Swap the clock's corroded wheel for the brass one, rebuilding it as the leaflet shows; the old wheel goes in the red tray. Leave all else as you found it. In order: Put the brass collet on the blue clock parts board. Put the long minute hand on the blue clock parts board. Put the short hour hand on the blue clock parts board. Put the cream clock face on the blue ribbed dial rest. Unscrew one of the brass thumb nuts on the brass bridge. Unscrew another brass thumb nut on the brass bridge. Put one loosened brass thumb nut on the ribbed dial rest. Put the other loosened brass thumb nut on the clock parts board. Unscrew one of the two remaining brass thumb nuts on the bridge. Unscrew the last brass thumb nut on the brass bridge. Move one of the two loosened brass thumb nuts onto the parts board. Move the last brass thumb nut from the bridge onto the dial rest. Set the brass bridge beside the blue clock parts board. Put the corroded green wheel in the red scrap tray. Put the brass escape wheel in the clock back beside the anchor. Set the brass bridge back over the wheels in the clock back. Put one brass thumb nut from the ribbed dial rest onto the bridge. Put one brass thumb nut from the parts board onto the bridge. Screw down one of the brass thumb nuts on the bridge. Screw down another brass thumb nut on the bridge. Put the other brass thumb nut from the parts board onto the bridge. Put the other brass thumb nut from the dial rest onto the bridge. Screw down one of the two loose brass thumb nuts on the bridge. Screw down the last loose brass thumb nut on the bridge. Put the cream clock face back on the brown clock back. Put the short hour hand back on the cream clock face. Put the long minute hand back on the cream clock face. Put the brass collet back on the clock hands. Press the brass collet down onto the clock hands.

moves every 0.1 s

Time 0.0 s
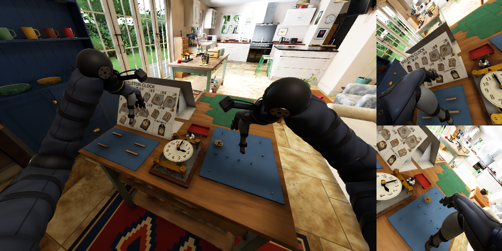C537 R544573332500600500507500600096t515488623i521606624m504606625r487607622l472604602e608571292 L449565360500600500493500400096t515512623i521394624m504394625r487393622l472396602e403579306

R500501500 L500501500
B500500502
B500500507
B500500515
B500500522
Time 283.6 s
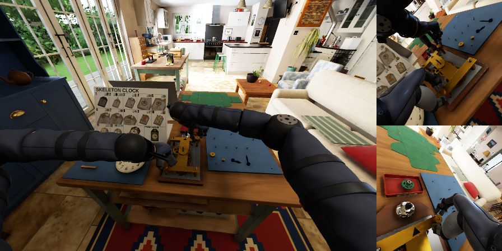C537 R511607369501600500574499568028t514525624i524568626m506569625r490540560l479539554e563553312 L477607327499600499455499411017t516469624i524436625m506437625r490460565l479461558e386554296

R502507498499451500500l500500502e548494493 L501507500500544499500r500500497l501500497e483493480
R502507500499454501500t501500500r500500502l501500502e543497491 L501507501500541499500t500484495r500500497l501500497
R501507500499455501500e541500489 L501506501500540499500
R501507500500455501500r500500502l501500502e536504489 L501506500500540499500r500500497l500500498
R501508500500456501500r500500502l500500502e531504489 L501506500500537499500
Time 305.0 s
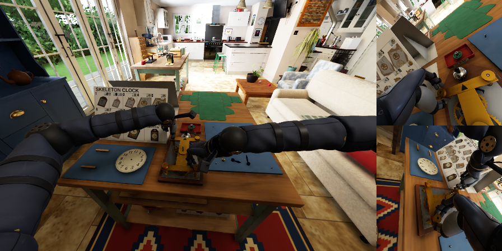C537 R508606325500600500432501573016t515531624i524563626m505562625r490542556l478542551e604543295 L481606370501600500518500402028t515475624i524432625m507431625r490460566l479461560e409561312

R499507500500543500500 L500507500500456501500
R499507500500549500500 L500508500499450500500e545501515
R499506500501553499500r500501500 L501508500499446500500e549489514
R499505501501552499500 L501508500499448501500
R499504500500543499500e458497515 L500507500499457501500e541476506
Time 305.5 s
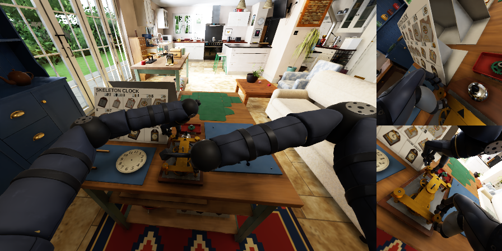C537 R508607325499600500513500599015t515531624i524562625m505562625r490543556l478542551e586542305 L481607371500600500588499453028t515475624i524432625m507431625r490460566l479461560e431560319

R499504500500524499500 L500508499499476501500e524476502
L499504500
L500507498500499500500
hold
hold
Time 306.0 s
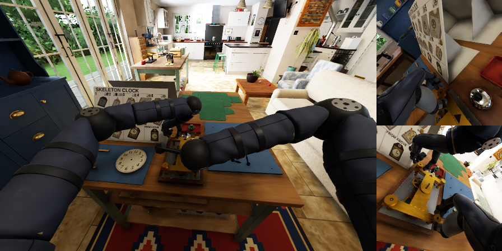C537 R508606324500600500526500597015t515531624i524562625m505562625r490543556l478542551e579541307 L481606370500600500594500466028t515475624i524432625m507431625r490460566l479461560e437553319

Rt502511497i499494498m500495498 L500507500500501500500t500495500i500505500m500505500
R500505500500499500500t500503500i500499500m500499500 L500507500500502500500e500496500
R500505500500497500500t500499500i500501500m500501500 L500507499500504500500i500505500m500505500e499494500
R500505500500494500500t500498500i500503500m500502500 L500507499500507500500t500496500i500504500m500505500
R500506500500484500500t500497500i500504500m500504500 L500507499500516500500t500497499i500502499m500502499
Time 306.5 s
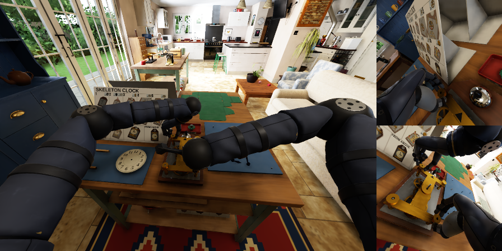C537 R508605325500600500522500598020t515529624i525564625m505564626r490543556l478542551e581541306 L481606371500600500592500461019t515471624i524436626m507436626r490460566l479461560e436551319

R500508500499473500500t500497500i500505500m500504500 L500508500500527499500t500490497i499505498m499504498r500500498l500500498
R501509499499459500500i500503500e539503484 L500508500500542499500t501484494i499507497m499507496r500500497l501500497e463493493
R501508499500448500500i500502500m500502500r500499502l500499501e546504478 L500507500500553500500t501483495i499508498r500500497e455492489
R501507499500449501500i499501500r500500504l500500503e542504478 L499506499500552500500m500508497r500500497l501499497e454495485
R501508500500455501500t500499500m501501500r500499504l500499504e529498481 L499506500500546500500t500484495r500500497e460500486
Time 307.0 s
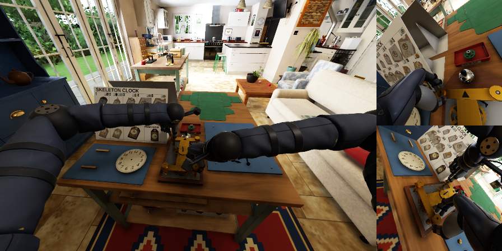C537 R508605325501600500450501586027t515526624i524569625m505568626r490543558l478541552e599542298 L481606370500600500540500408016t516468624i524438625m506437625r490460562l479461556e417549315

R500508500500459500500r500497504e519495486 L499507500500542499500i498509497r500500497l500500498e465503486
R500508500499461500500r500497504l501498505e512499491 L500507500500539499500r500500497l500500498e470505488
R500508501499463501500r500499505l501498503 L500507500500537499500e475505488
R501508501499465501500l501499503 L500507500500536499500r500499498l500499498e479505489
R501507500500464501500e500516504 L499507500500537499500e484505490
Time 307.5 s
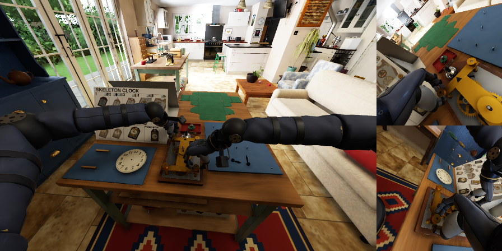C537 R508606325501600500406501533028t514525624i524569625m506569626r490540565l479539558e605543294 L481606370500600500469500405015t516468624i524438625m506437625r490460558l479460553e403551308

R500508500500463501500l500500501e494521508 L499507500500538500500
R500508500500462500500e488523512 L500507500500539500500t500485495r499499499l500499499
R500508500500461500500e484524514 L500507501500539499500
R500507500500461500500e479519515 L500507501500539499500e504522504
R500508500500461500500e474513516 L500506501500539500500i499508498r500499499e512532508
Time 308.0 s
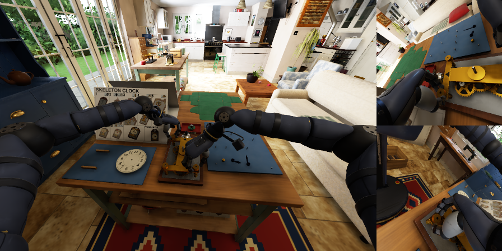C537 R508606325500600500406500465028t514525624i524569625m506569626r490540566l479539559e599554300 L481606371500600500415500448016t516469624i524438625m506437625r490458557l478459551e400557307

R500508500500458500500e467510518 L500506501500543500500e523539512
R499508500500452500500e459507519 L500506501500550500500e537531517
R499508500500449499500e453504519 L500505500500553500500
R500508500500451499500e455500515 L500505500500551500500
R500507500500460499500e464499510 L500504500500541500500
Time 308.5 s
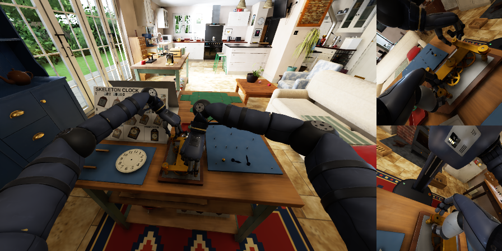C537 R508606325500600500472500404028t514525624i524569625m506569626r490540566l479539559e579557309 L481606371501600500408501539016t516468624i524438625m506437625r490458556l478459551e419567315

R500507500500478499500e479498505 L501504499500522501500
Re494499501 L501504499500507501500t498484495
hold
hold
hold
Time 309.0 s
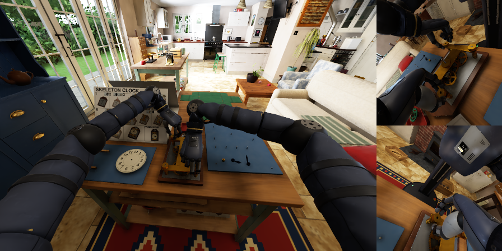C537 R508606325500600500484500401028t514525624i524569625m506569626r490540566l479539559e574557310 L481606371501600500413501550016t515469624i524438625m506437625r490458556l478459551e426566317

R501507499t501503500i500498500m500497500 Lt500486496i498507498m500506498
R502507499501502500500t501505500i500495500m500494500 L500504500500499501500t500494498i499503499m500503499
R502507499501504501500i500495500m500494500 L500505500500497500500t500501500i500499500m500499500
R501507499500506501500t500504500i500495500m500495499 L500505500500493500500t500502500i500498500m500499500
R500507499500515500500t500501500i500495500m500499499 L500506499500484500500t500503500i500497500m500497500
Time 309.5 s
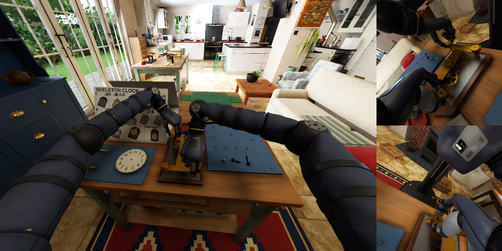C537 R508606325500600500476500403019t515529625i524563626m506563626r490540566l479539559e576558310 L481605371500600500410500543020t515471624i524436626m506436625r490458556l478459551e424566317

R500508500500526500500t501506498i500498499m500496498e522499493 L500508500500473500500t500503500i500496500m500496500e468504490
R500508500500538500500t502513496i499496498m500493497r500500497l501500498e533498489 L499509500500461500500t500503500e458503485
R500507500500547500500t502516495i499494497m499492497e541497485 L499508499500452501500i500497500r500500503l500501501e455500481
R501507499500549501500t502516495i498492498m499492497r500500497l501501497e542495482 L500508498500451500500m500499500r500501504l501502505e460495481
R501507499500546501500t502517495i498492498m499492497r500500497e536492482 L500507498501454499500t500501500r500503504l500501504
